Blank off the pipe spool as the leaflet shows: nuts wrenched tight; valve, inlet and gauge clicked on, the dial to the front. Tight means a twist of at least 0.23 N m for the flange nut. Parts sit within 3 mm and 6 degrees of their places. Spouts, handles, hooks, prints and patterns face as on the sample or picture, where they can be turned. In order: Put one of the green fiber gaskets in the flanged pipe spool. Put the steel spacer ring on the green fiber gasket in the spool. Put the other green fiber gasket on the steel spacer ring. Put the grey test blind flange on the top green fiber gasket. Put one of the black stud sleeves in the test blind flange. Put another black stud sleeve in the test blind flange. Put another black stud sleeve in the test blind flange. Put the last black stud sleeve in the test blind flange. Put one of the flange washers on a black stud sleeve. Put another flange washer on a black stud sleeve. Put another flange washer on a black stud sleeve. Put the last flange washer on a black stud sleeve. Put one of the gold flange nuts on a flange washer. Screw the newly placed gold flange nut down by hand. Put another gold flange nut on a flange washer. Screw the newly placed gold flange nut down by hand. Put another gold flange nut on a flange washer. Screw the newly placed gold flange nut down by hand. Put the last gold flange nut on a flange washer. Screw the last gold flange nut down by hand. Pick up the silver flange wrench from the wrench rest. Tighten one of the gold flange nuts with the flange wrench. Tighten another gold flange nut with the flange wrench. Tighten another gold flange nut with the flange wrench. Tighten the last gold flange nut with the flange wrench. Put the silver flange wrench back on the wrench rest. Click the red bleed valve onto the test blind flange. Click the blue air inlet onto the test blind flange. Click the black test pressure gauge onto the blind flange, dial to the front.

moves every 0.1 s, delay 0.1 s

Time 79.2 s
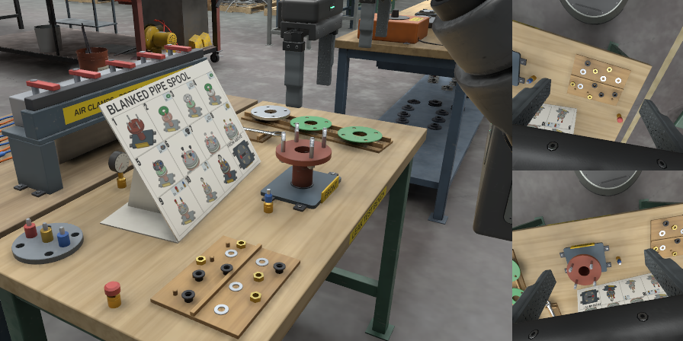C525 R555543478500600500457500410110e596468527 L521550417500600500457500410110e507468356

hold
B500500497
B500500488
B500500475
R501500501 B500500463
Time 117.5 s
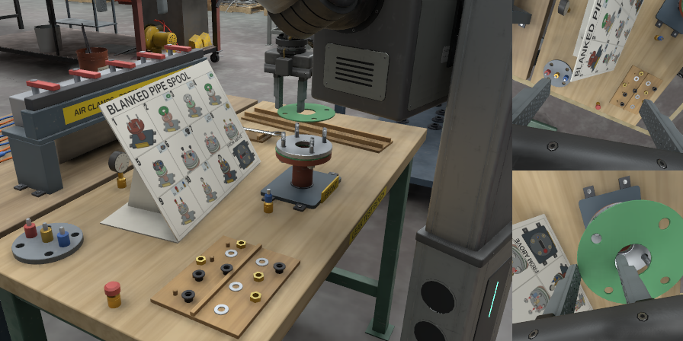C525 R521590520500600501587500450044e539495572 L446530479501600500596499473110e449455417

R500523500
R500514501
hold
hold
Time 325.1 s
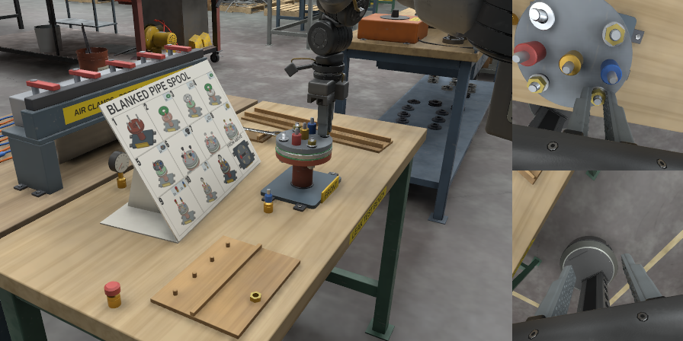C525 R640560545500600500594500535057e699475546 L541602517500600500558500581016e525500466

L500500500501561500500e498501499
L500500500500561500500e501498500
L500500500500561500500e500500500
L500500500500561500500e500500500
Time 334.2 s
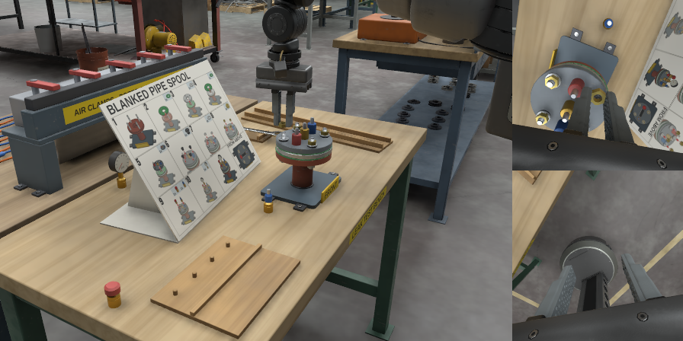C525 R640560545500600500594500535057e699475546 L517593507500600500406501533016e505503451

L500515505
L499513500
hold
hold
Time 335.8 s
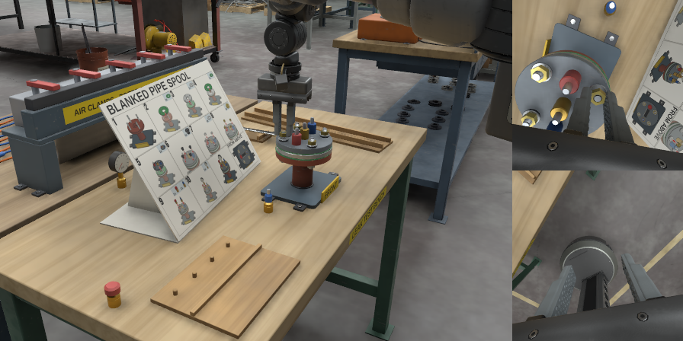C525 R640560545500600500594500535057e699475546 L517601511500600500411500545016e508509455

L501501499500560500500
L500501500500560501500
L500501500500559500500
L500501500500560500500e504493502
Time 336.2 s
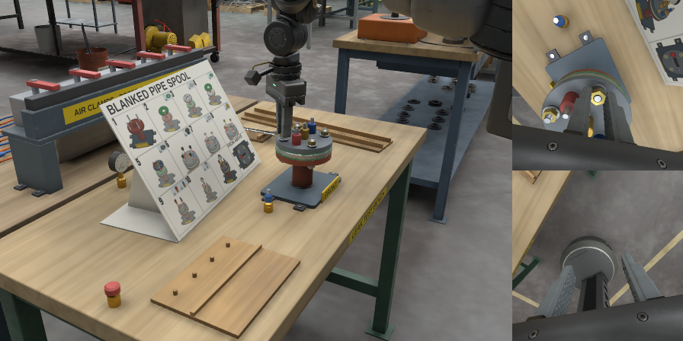C525 R640560545500600500594500535057e699475546 L517601511500600500475500597016e510504456

L500501500500559500500e502498501
L500501500500560500500e500501500
L500501500500560500500e500501500
L500501500500559500500e500500500
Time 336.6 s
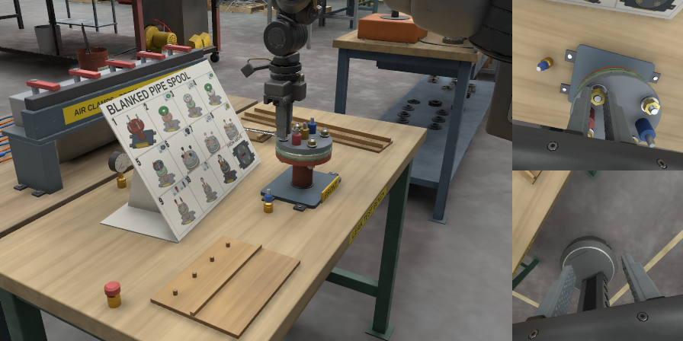C525 R640560545500600500594500535057e699475546 L517601511500600500556500583016e511502456

L500501500500560500500e499500499
L501501500500559500500e499500499
L501501500500559500500e500501500
L501501500500559500500e500501500
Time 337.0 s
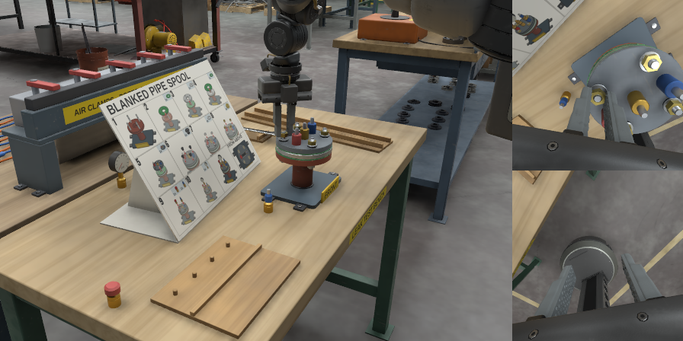C525 R640560545500600500594500535057e699475546 L517601511500600500599500513016e511502456

L501501500500560500500e499501499
L501501500500561499500e500500500
L501501500500560499500e500500500
L501501500500559500500e499503500
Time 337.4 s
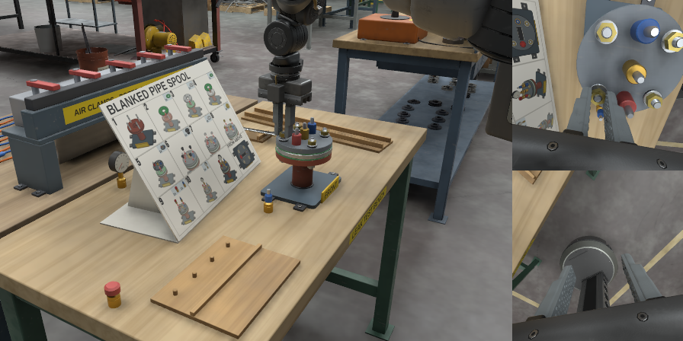C525 R640560545500600500594500535057e699475546 L517601511500600500574500433016e511502456

L501501500500559500500
L501501500500560499500
L501501500500556499500
L501501500500536500500
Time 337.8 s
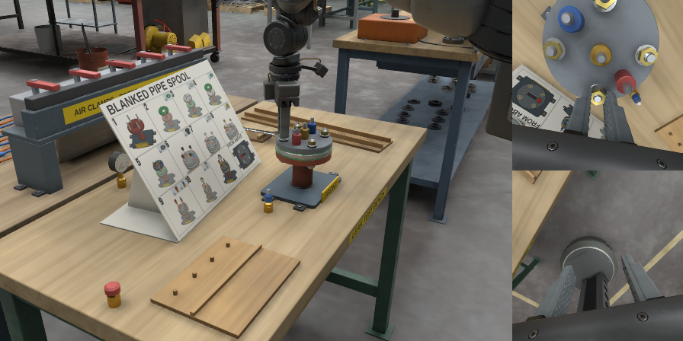C525 R640560545500600500594500535057e699475546 L517601511500600500500500400016e512500457

L501501500500515500500
hold
hold
L501501500500499500510
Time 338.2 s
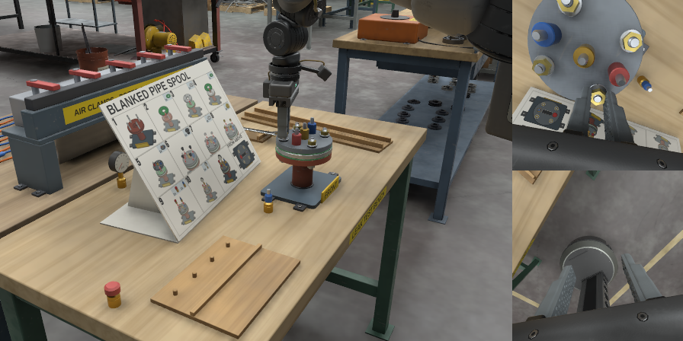C525 R640560545500600500594500535057e699475546 L517601511500600500477500403016e513498457

L501501500500499500507
hold
hold
L500499500500495500500
L500499500500475500500
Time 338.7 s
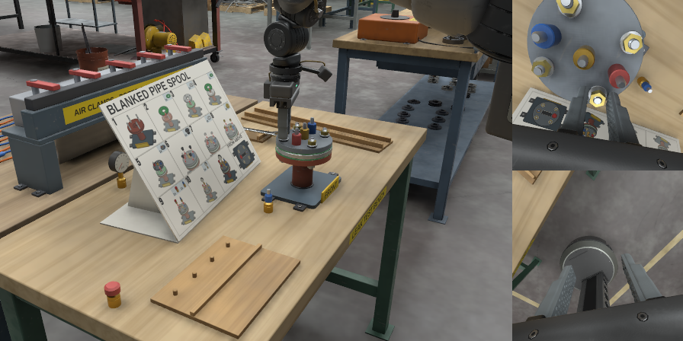C525 R640560545500600500594500535057e699475546 L517602511500600500478500403023e513498457

L500500500500454500500
L500500500500441500500
L499500499500439500500
L499500499500438500500
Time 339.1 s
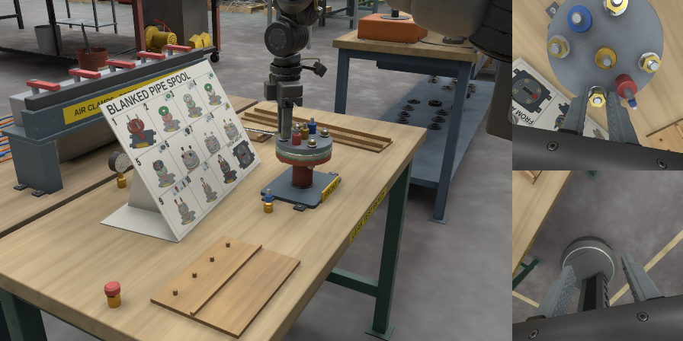C525 R640560545500600500594500535057e699475546 L517601511500600500531500405023e511502456

L500500500500439500500
L500500500500440500500
L500500500500439500500
L500500499500439500500e497508498
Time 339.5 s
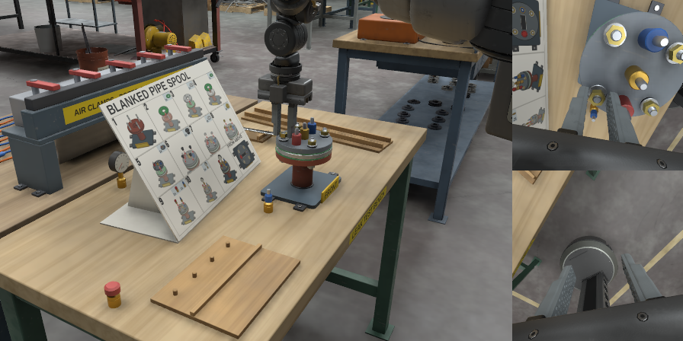C525 R640560545500600500594500535057e699475546 L517601511500600500593500464023e509508455

L500500500500439500500e500504500
L500500500500439500500e500500500
L501500500500439500500e500499500
L500499500500438500500e500500500
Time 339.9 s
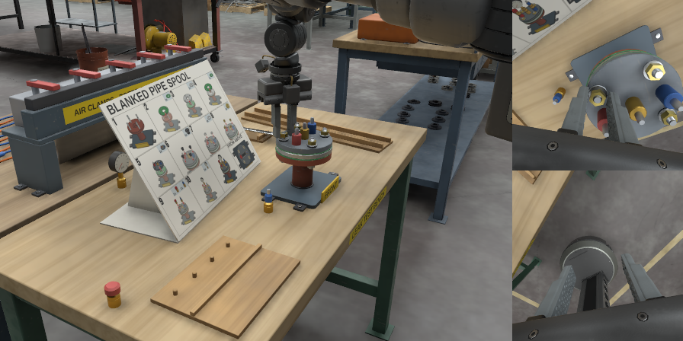C525 R640560545500600500594500535057e699475546 L517602511500600500588500547023e508511454

L500500500500439500500e500501500
L500500499500438500500e502499501
L500500499500439500500e500499500
L500499500500438500500e500498500
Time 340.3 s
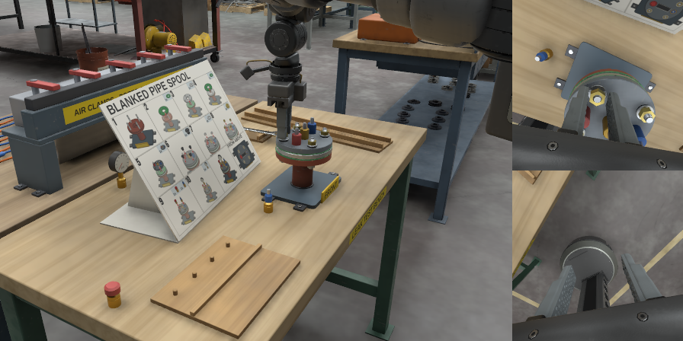C525 R640560545500600500594500535057e699475546 L517602511500600500520500598023e508510454

L500500500500439500500e500500500
L500500500500439500500e500501500
L500500500500439500500e500499500
L500500500500439499500e500500500
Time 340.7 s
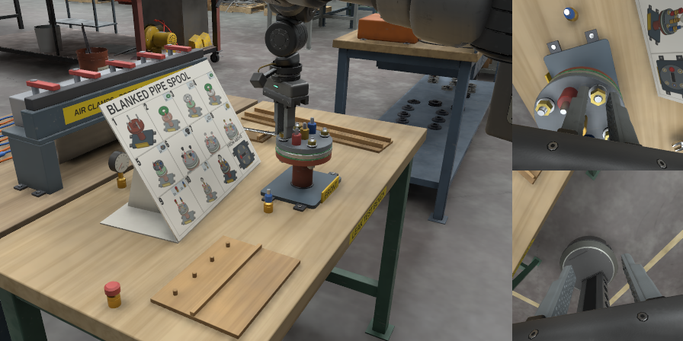C525 R640560545500600500594500535057e699475546 L517601511500600500438500578023e508510454

L500500499500438499500e499500499
L500500499500439500500e500501500
L500500500499443500500e501500501
L500500500500463500500
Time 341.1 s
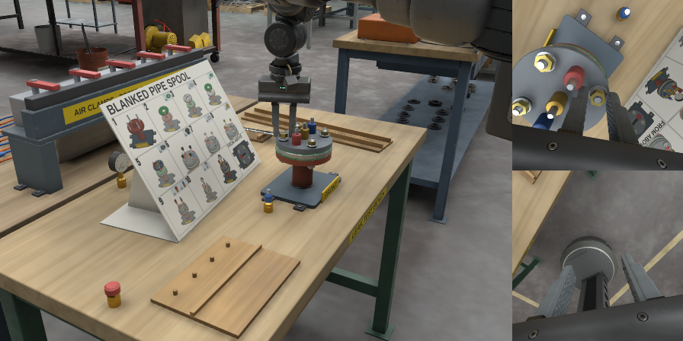C525 R640560545500600500594500535057e699475546 L517601511500600500400500503023e508510454

L500500500500485500496
hold
hold
L500500500500500500496
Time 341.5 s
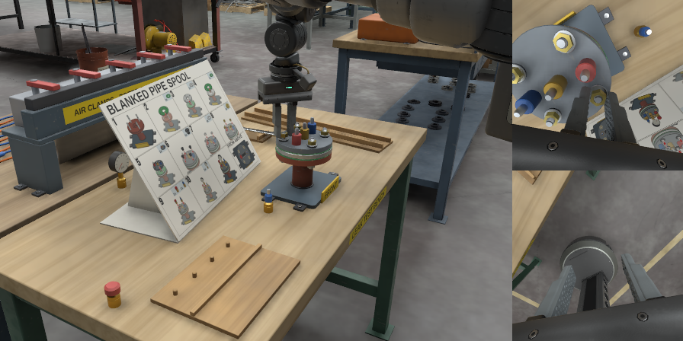C525 R640560545500600500594500535057e699475546 L517601511500600500405500470019e508510454

hold
L501500500500500500496
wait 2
L501500500500504500500
L501500500500525500500
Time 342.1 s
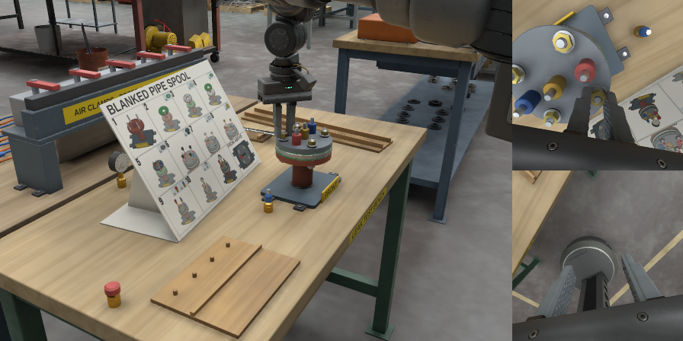C525 R640560545500600500594500535057e699475546 L517601511500600500405500470016e508510455

L501500500500547500500
L501500500500559500500e504486502
L501500500500560500500
L501500500500561500500
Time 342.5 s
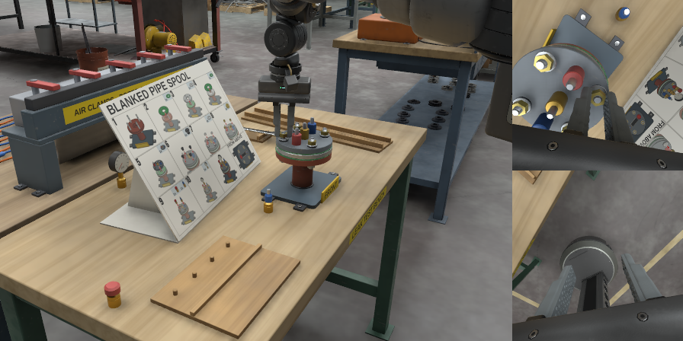C525 R640560545500600500594500535057e699475546 L517601511500600500403500524016e509507455

L501500500500561500500
L501500500500561500500
L501500500500561500500e502496501
L501500500500561500500e500500500
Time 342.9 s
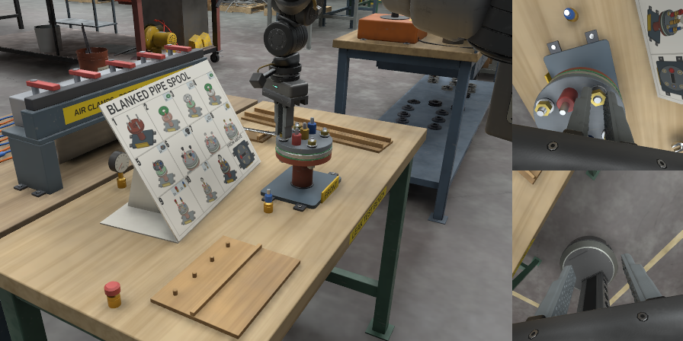C525 R640560545500600500594500535057e699475546 L517602511500600500456500590016e511502456

L501500500500561500500e500500500
L501500500500561500500e500500500
L501500500500561500500e500500500
L501500500500561500500e500500500
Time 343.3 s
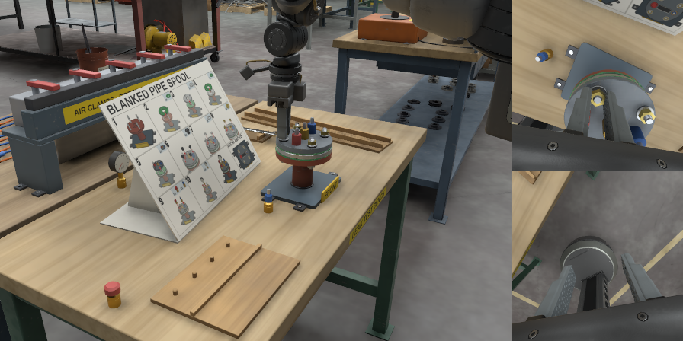C525 R640560545500600500594500535057e699475546 L517602511500600500541500591016e511502456

L501500500500562500500e500500500
L501500500500561499500e499500499
L501500500500561499500e500500500
L501500499500561500500e500500500
